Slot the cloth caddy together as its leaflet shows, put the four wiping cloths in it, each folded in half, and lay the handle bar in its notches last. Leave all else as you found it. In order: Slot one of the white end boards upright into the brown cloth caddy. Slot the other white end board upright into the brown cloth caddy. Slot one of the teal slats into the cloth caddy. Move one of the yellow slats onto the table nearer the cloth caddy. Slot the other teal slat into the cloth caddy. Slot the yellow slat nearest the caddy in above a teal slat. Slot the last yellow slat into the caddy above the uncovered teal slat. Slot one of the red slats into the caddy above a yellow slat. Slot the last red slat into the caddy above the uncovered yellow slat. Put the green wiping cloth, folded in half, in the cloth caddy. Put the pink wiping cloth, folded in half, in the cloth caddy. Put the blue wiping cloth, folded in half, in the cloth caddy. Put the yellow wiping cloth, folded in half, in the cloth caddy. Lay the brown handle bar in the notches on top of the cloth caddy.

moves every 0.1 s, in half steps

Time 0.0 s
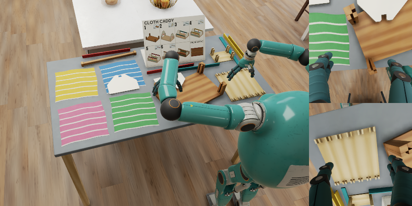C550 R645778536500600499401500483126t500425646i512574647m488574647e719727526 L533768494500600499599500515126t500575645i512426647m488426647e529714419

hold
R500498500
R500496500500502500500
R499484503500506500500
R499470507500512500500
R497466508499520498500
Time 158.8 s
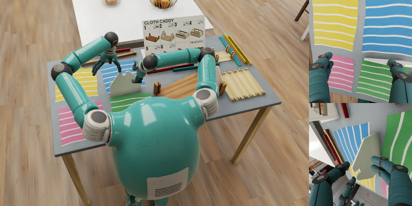C550 R486770526464582544512551415050t500466645i512533646m488533646e579725517 L448765524481598504593516532126t500575645i512426647m488426647e407716468

R500484509475494498500
R498486510475494498500
R494488511475492498500
R494490511475492498500
R492490512475492498500
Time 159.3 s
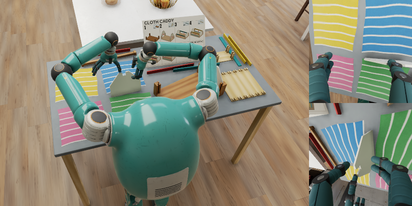C550 R485766528465591520519528406050t500466645i512533646m488533646e580722517 L448765524481598504593517532126t500575645i512426647m488426647e407716468

R492490512475492498500
R492490512477494497500
R494490511476494495500
R494490511474492496500
R491494515475492498500
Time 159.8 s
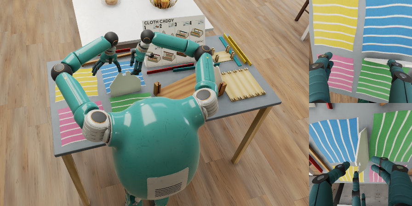C550 R483764530467594495527504404050t500466645i512533646m488533646e575722517 L447765524481598504593517532126t500575645i512426647m488426647e407716468

R489500516477492497500
R488504514478494494500
R487506514478494494500
R486508517478492494500
R487508514478494494500
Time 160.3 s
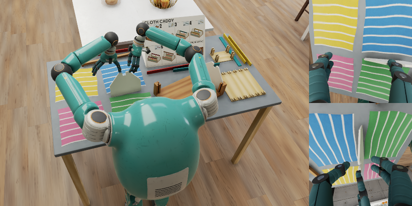C550 R479765533474592472533482408050t500466645i512533646m488533646e563724518 L447765524481598504593517532126t500575645i512426647m488426647e407716468

R491506510483496496500
R494504507490498498500 Lt500496502
hold
hold
R500500500 Lt500496502
hold
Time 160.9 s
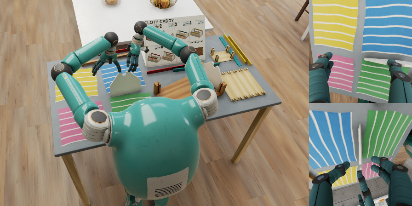C550 R478766534476591466534475409050t500466645i512533646m488533646e557724517 L448765524481598504593516532126t500575646i512426647m488426647e407716468

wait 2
Lt500496501
R499500503 Lt500497501
hold
Lt500497501
hold
Lt500497501
Rt500504500i500496500m500496500
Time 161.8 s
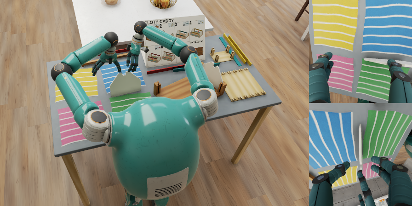C550 R478766535476591466534475409049t500466645i512533646m488533646e557724517 L448765524481598504593516532126t500575646i512426647m488426647e407716468

R500502500t500512500i500489500m500488500 Lt500498501
R499504498t500512500i500489500
R497512497t500511500i500489500m500489500
R495520493497498499500t500505498i500496499m500496499
R493526490t500503500i500498500m500498500
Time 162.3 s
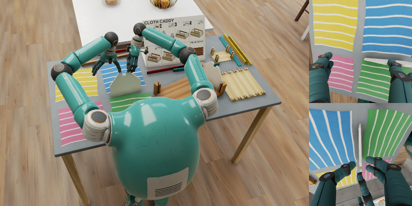C550 R477769533476590465535474410022t500480645i512520646m488520646e556725517 L447765524481598504593516532126t500575646i512426647m488426647e407716468

R491528489497500499500t500504499i500498499m500497499
R491530489497500497500t500511497i500492498m500492498
R491528489t500501500i500500501m500499500 Lt500498500
R494524492t500505498i500496499m500496499
R496522491t500494502i500502501m500503501
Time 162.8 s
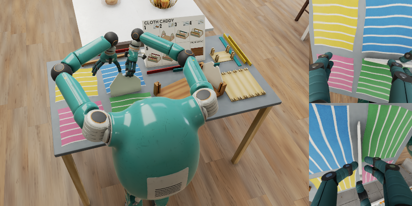C550 R475775531477590463534472410013t500486644i512517646m488516645e554730516 L447765524481598504593516532126t500576645i512426647m488426647e407716468

R496522491i500501501m500502501e500506500 Lt500498501
R494520492
R495516493
R496514495
R497508497 Lt500497501
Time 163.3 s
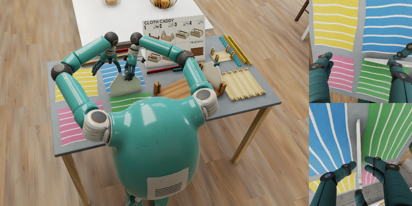C550 R474780528477590463535472410019t500481645i512518647m488517646e554732516 L447765524481598504593517532126t500576645i512426647m488426647e408716468

R499504498
hold
Lt500497502
Lt500496502
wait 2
Rt500504500i500495500m500496500
hold
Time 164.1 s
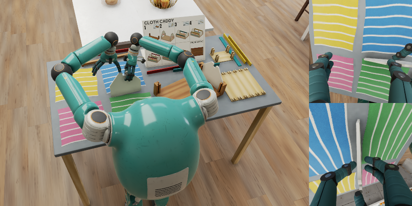C550 R474781528477590463535472410016t500483645i512516647m488516646e555732516 L448765524481598504593516532126t500575646i512426647m488426647e408716468

Rt500504500i500495500
Rt500504500i500495500m500496500
Rt500504500i500495500m500496500 Lt500497501
Rt500504501i500495500m500496501
Rt500504501i500495500m500496501
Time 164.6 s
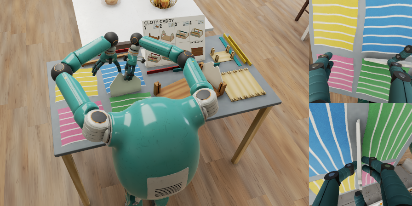C550 R474781528477590463535472410004t500488646i512509647m488511647e555732516 L448765524481598504593516532126t500575646i512426647m488426647e407716468

Rt500499500i500494500m500495500
Ri500499499m500494499
Rt500510496i500493497m500494497
Rt500519492i500488494m500490495
Rt500524488i500484492m500486493 Lt500497501
Rm500485492
R500500500t500521489i500483492
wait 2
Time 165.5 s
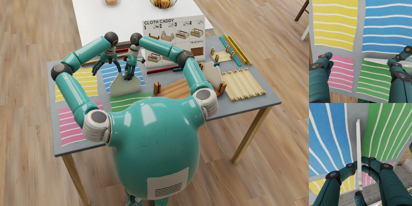C550 R474781528477590463535472410000t500490645i512508647m488508646e555732516 L448765524481598504593516532126t500575645i512426647m488426647e407716468

hold
L499504498
L497500499
L498494501
L496486502t500497501
L496480502t500501500e502476499
R500498500 L491478500t500502499e498468494
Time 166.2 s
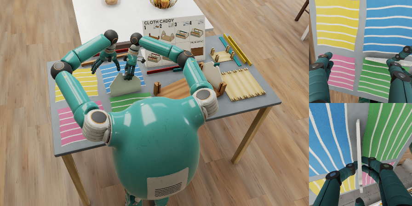C550 R474781528477590463535472410000t500491645i512508647m488508646e555732516 L446761524480598503593518531126t500573646i512426647m488426647e408713468

L486478497e493474490
R499492498 L475478491t500502499e484480483
R499484498 L467480484e474476476
R501472497 L460482478e469470470
R500464496 L455482476e468476466
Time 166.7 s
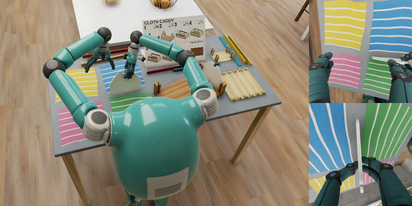C550 R474776528477590463534472410000t500491645i512508647m488508646e555730516 L438756520480598503593518531126t500575645i512426647m488426647e403706462

R498458496 L454480474
R498462494500502500500 L454484474
R492468491500510500500 L454484474
R487474486501518497500 L456484473
R482482479503522497500 L458488468
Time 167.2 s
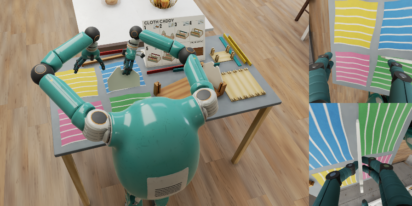C550 R473767526476591466528473408000t500491645i512508647m488508646e555726517 L427751514480598504593518531126t500575645i512426647m488426647e394703452

R477486477504526498500 L462494462499498498500
R475486478504528498500 L465498459
R477486477503528497500e501482502 L467500458498496496500
R478488479503528497500 L468502455498496496500
R478488479504528498500 L469506453498496496500
